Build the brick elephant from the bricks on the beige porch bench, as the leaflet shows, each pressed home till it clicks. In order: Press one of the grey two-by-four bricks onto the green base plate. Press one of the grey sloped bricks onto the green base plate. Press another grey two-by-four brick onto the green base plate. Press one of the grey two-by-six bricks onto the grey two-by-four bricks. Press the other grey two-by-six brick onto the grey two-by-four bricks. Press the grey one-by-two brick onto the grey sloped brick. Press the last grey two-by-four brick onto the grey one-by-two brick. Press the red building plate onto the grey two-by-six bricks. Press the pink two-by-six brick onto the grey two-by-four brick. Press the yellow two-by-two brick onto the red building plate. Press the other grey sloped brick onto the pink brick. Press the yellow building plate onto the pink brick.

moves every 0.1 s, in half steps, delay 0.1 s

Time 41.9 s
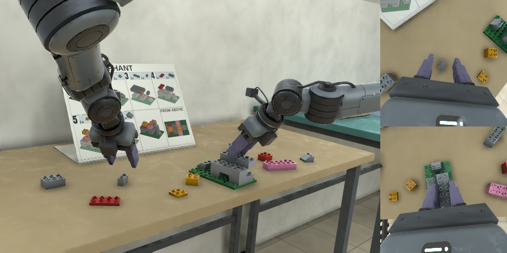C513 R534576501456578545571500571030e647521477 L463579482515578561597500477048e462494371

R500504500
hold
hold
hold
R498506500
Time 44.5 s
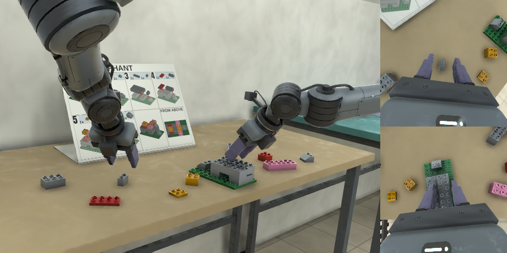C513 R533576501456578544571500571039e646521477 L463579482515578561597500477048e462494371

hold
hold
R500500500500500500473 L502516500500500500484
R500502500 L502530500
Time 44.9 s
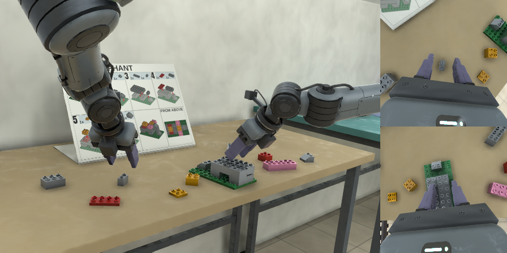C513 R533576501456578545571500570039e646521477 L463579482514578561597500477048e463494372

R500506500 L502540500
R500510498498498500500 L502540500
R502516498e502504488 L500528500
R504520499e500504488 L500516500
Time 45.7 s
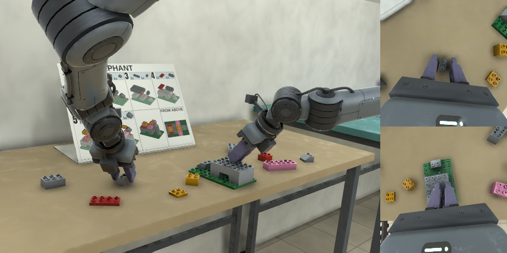C513 R533579501454577544571501571012e646522475 L464589482515578561597500477032e466498375

L498500498
R505528497
R502516498
R502504498
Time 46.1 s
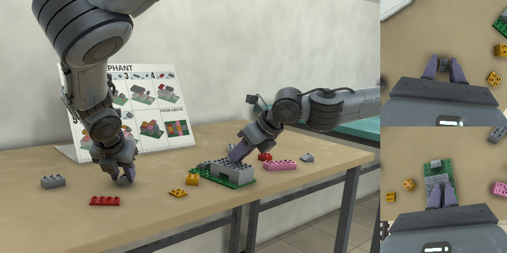C513 R533579501454577544571501571012e646522475 L464589482515578561597500477032e466498375

R500502500
hold
hold
hold
R500500500500500500535 L500500500500500500468
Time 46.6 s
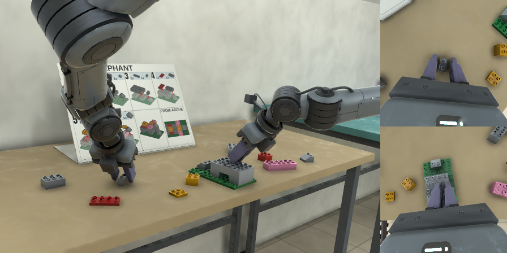C513 R533579501455578544570500571012e646522476 L464589482515578561597500477032e465498375

hold
hold
hold
hold
hold
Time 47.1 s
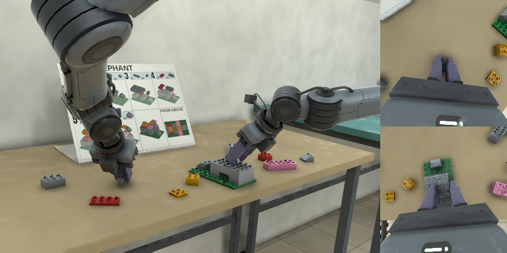C513 R533579501455578544570500571047e646522476 L464589482515578561597500477014e465498375

hold
hold
R500492500 L502492500
R500476500 L506476503500502500500e497498491
R501464516500506500500 L522464514500508500500
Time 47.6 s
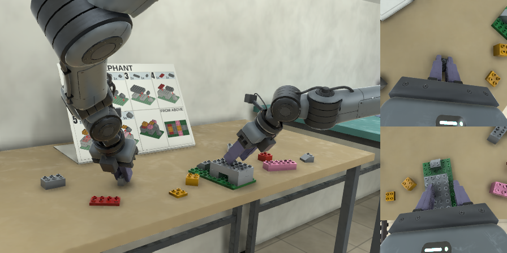C513 R533577501455578544570500571047e646522476 L464587482515578561597500477014e465497374

R503462543500516500500 L550466530500514500500
R506472568500524498500 L572468546500520500500
R507484584500530498500e473504506 L587474554500526500500
R509494595500534500500 L593480555498528500500
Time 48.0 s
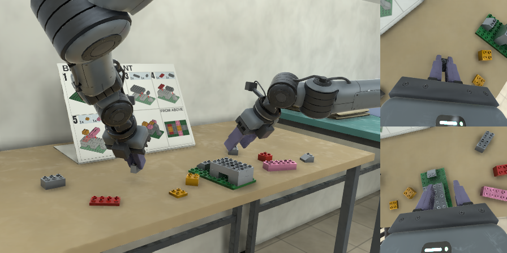C513 R534571512462578550579500561047e643522478 L476580489522578559594500465014e466497381

R509500595500536500500 L595484553498526500500
R509504597500536500500 L595486555500526500500
R509506597500536500500 L594490557500528500500
R510510593498536500500 L591494555500528500500
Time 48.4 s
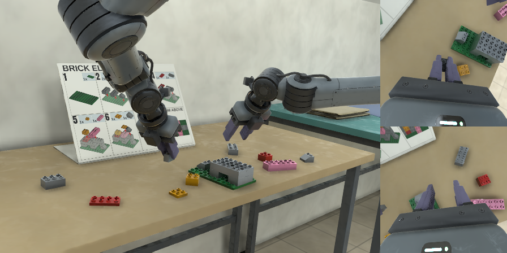C513 R536571533477578558593500537047e634522481 L497577501533578553585500447014e471496397

R511512595498534500500 L585498552500526500500
R510514591500534500500e441494513 L572504542500520500500
R509516582500532498500e439492515 L558510531500516500500
R508520568500526500500 L537512520500512500500
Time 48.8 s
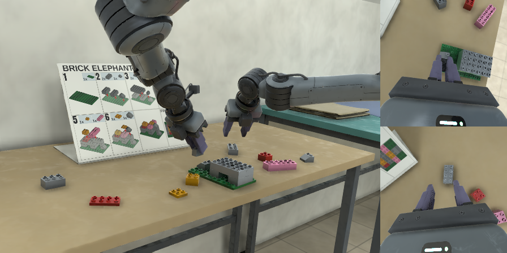C513 R539574553493579561599500512047e621521484 L514577512542578546574500432014e480495412

R505522556500522500500 L519512511
R504520537500514500500 L508510503
R499514518500506500500
R501510506
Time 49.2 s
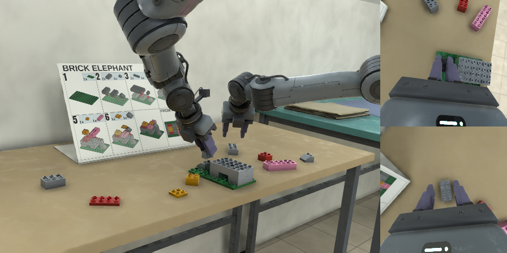C513 R540578564501579561600500498047e614519486 L518579514544578544571500430014e482495415

L500500500
hold
hold
R500500500500502500500
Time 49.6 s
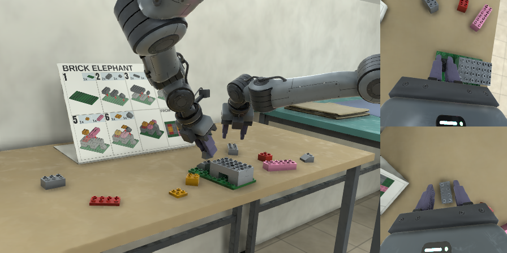C513 R540579565502579561600500498047e614519486 L518579514544578544571500430014e482495415

hold
hold
hold
L500506498500502500500
L499512496500504500500
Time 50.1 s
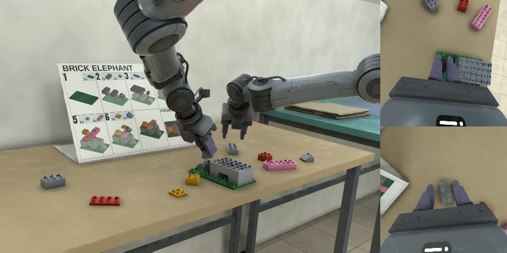C513 R540579565502579561600500497047e613519486 L518579514544578544571500430014e482495415

L498514498
L500512500
hold
hold
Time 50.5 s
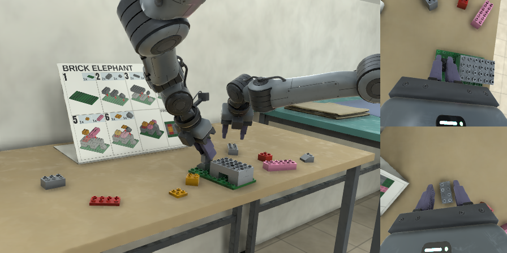C513 R540579565502579561600500497047e613519486 L518581514545578544570500428014e484495415

R502516498 L502502498
R502530498 L503500496
R502538498 L503502496
R502538500 L500504500
